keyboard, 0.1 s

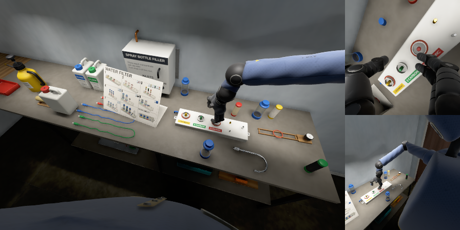R 239 713 563, 1 94 33, 29 31 -91, 71, tips 0 -47 176, 15 46 178, -15 46 178. Base. Camera 828, 0 80 61, 100 0 0

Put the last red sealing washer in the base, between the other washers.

> d23 s5 e2
